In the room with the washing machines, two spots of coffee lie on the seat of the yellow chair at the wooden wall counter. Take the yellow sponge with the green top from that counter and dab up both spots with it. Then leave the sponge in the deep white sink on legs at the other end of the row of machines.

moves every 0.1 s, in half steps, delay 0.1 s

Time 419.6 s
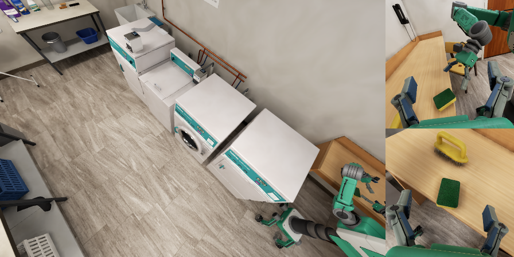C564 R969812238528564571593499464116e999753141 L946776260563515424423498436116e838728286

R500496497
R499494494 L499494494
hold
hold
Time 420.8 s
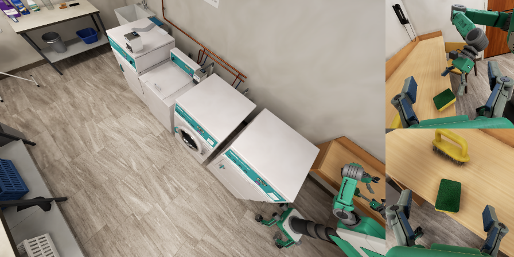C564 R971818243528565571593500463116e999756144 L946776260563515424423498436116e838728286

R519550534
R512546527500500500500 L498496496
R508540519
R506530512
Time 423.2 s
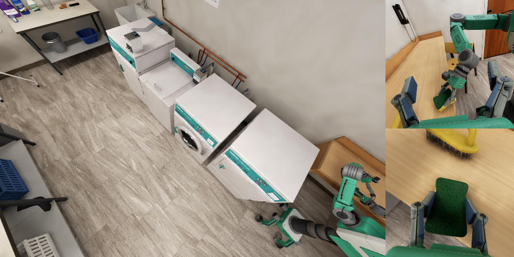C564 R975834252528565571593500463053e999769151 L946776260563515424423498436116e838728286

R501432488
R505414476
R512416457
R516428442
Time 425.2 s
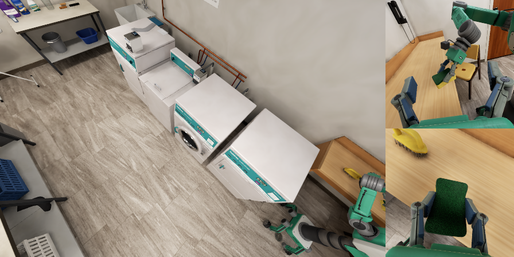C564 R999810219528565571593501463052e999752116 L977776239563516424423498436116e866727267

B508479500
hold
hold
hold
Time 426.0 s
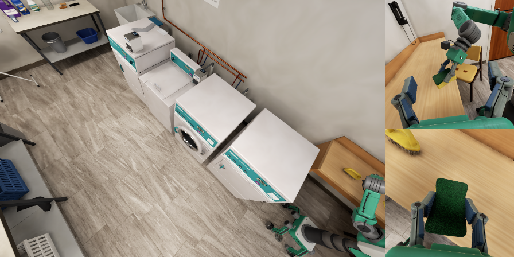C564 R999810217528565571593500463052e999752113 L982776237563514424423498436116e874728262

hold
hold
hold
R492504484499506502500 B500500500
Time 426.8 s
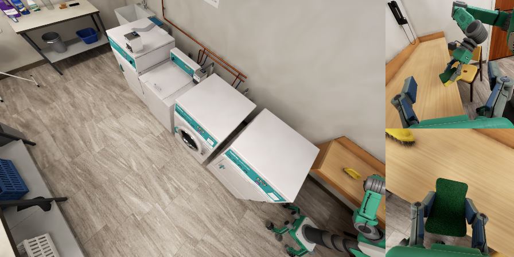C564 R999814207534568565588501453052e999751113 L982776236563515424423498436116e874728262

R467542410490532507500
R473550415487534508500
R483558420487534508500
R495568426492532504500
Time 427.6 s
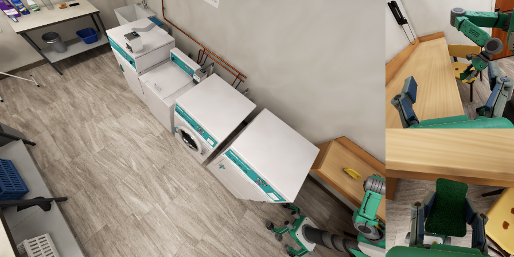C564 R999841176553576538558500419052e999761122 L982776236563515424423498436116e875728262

R545578446501522498500
R549572441501522496500
R551568438502522494500
R554564438503522492500
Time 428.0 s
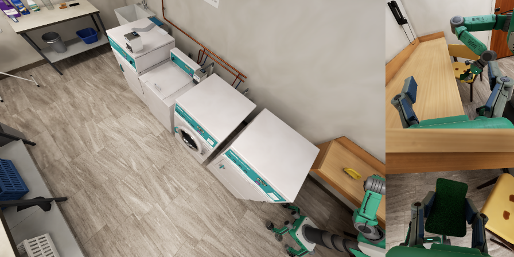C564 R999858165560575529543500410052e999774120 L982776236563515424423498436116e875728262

R553562435502520491500
R555558433502520491500
R557558430502520491500
R559556431503518492500
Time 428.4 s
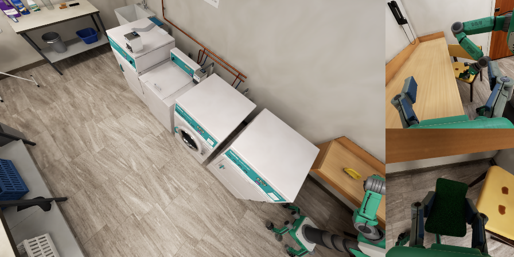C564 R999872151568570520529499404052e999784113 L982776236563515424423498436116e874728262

R556556432503518492500
R553552435503518492500
R547546440502516494500
R536534455501512496500
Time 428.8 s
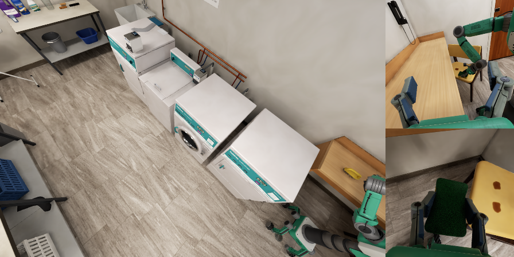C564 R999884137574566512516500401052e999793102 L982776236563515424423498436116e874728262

R524524468501508496500
R512510484
hold
hold
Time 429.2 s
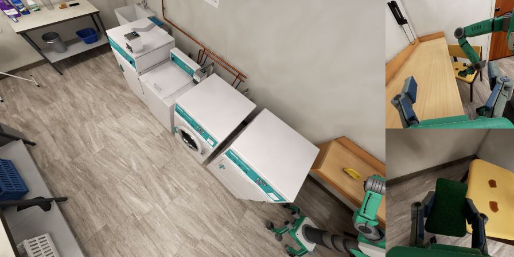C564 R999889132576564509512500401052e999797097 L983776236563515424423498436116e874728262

hold
hold
R506506485500502500500e501500496
R516516469500504500500e504500485
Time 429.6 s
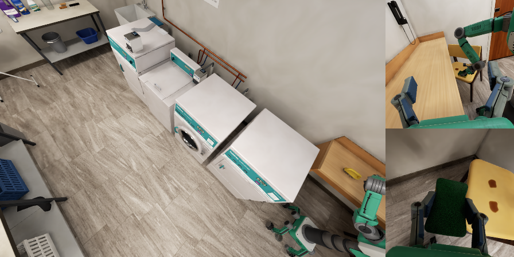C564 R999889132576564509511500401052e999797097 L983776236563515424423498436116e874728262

R527530448500506500500e505512464
R533540432500506500500e509526424
R539546422500508500500e506538395
R541546418500508500500e501530398
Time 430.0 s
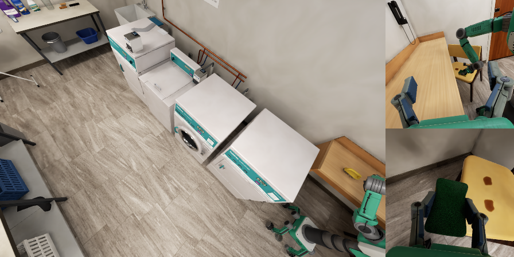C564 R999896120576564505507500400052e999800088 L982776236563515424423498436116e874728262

R542548417500508500500e496520422
R541550418500508500500e492520424
R543548420502508501500e487520420
R542548417502508501500e487514433
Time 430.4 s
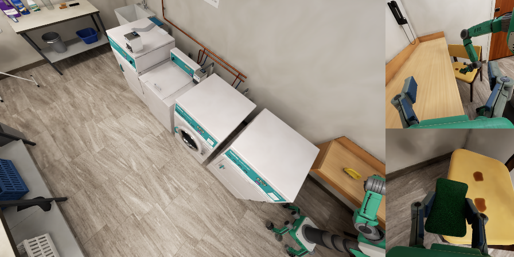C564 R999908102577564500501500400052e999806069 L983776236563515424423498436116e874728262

R541548418500508500500
R540548420500508500500e484518451
R540546420500508500500e479522442
R541546418500510500500
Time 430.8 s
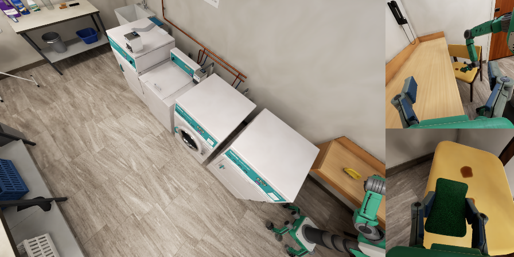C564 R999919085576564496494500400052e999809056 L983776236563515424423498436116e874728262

R540552423500510500500e481526468
R536556432500508500500e481534476
R522560454e482542491
R508560479e480550503
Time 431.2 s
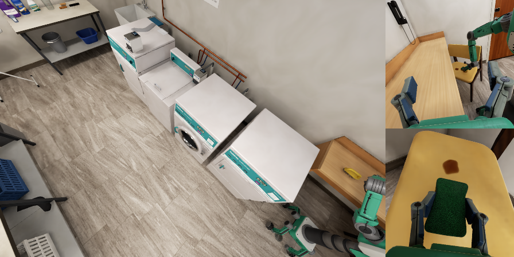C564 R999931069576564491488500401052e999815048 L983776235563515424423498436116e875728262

R499550494e483546512
R497534500e489532514
R499514502
hold
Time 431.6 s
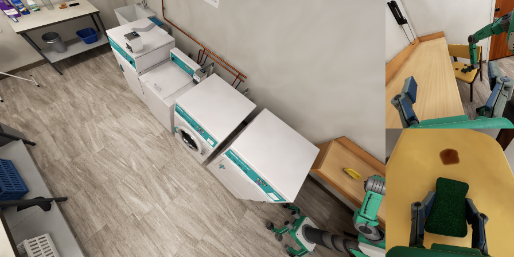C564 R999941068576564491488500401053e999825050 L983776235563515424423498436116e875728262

R496498492
R496498485
R494500481
R496498479e493500482
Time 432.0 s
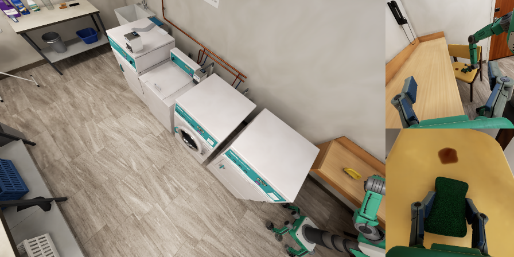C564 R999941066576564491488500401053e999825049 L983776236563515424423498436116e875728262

R496498479e491500476
R496498479e491500478
R496498485
R498496493
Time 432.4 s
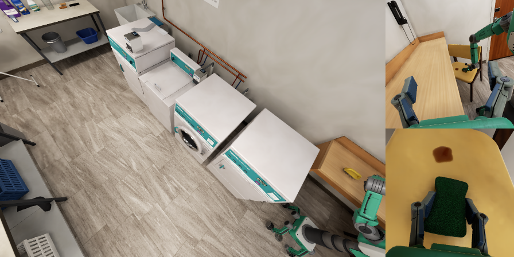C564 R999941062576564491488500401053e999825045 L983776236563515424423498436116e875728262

R497482498
R501462498
R518444499
R540438503
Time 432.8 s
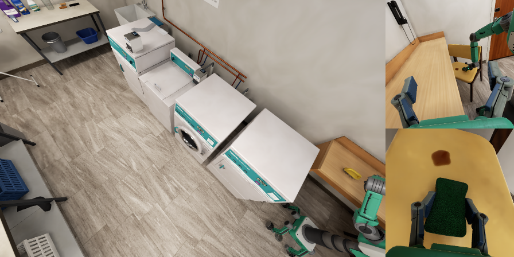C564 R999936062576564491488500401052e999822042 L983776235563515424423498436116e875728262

R568456503500498500500
R589480504500496500500
R599494504
R601498505500496500500
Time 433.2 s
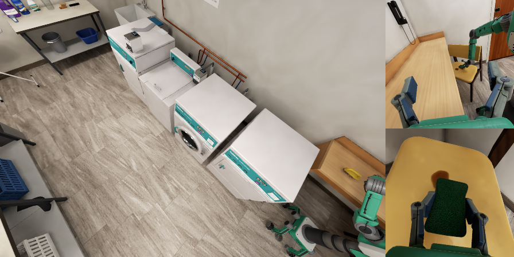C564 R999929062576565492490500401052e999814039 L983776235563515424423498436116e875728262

R600502507
R591510505500496500500
R559530504
R524548501
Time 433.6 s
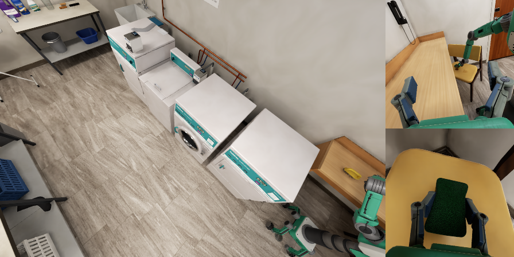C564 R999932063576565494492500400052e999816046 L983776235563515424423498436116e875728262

R503546500
R496532499
R496514499
R496502502
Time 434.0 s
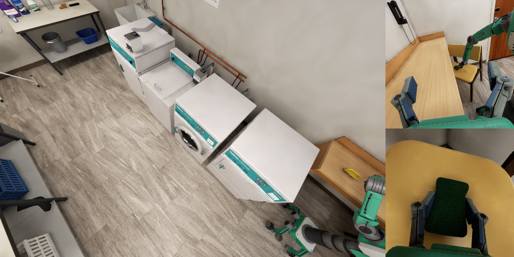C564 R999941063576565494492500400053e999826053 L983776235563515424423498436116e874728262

R497500510
R498500516
R497500520
R498500523
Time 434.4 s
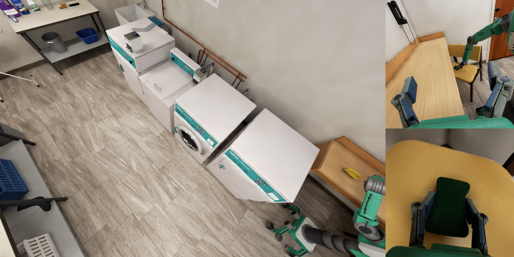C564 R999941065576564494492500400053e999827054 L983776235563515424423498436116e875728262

R498498523
R498498519
R498500513
R497496508
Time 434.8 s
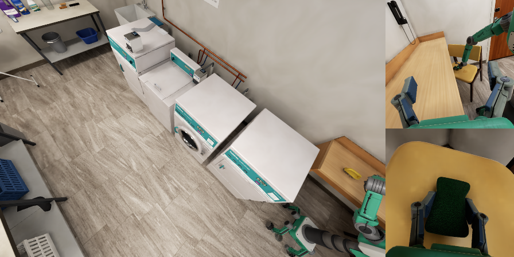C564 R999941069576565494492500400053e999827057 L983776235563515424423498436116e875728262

R496480505
R496462505
R489440514501498498500
R474430531501494498500
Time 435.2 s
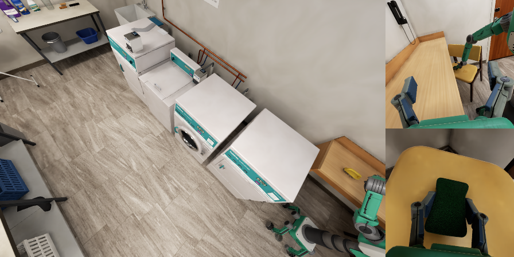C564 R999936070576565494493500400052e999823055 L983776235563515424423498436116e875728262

R458438553500490500500
R446456572500486500500
R441466583500484500500
R439468585500482500500
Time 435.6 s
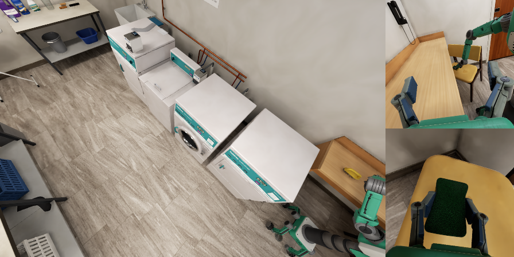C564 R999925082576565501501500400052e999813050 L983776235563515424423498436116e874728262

R438470583500482500500
R438470583500482500500
R438470583501482498500
R439470585501484498500
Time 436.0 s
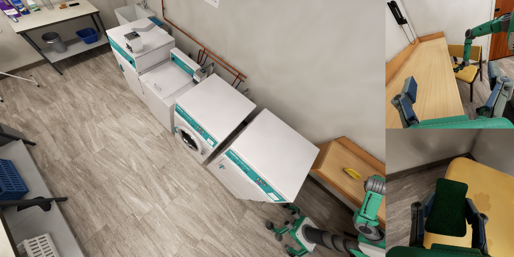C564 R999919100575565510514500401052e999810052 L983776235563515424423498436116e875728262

R438470583500486500500
R439470582500486500500
R444472578500486500500
R449474572500486500500
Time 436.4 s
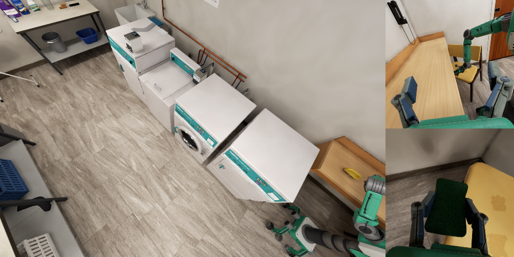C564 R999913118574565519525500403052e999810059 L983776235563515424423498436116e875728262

R459480554500488500500
R472486534501492498500
R487490518
hold
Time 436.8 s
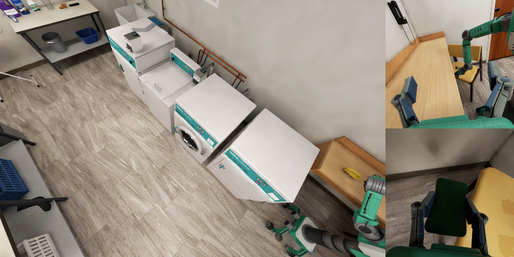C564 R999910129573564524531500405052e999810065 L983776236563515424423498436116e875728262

hold
R498498499
hold
hold
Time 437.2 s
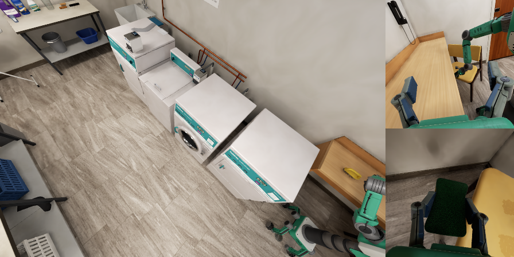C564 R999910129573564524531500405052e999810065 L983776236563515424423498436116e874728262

hold
hold
R497498500
hold
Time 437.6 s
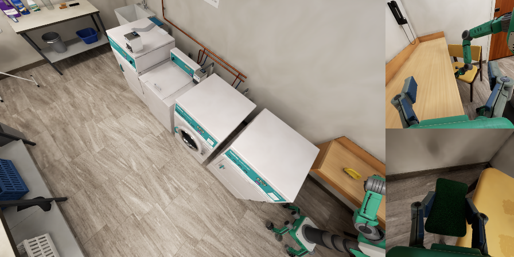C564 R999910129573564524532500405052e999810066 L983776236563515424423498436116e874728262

hold
hold
hold
B497502501
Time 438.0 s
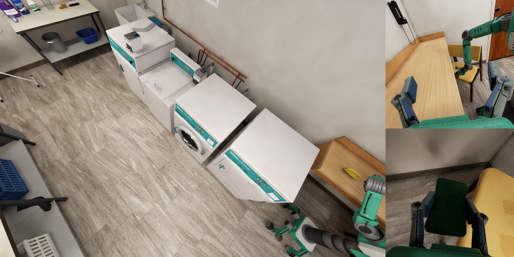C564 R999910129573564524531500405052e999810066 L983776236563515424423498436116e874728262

B494505502
B491508503
R497494500 B489511505
B485514506
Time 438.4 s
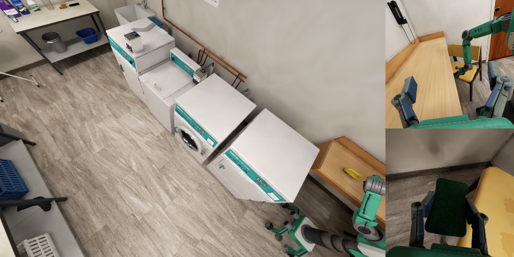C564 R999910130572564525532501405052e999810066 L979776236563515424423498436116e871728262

B482516507
B479519508
B477521509
B474523510
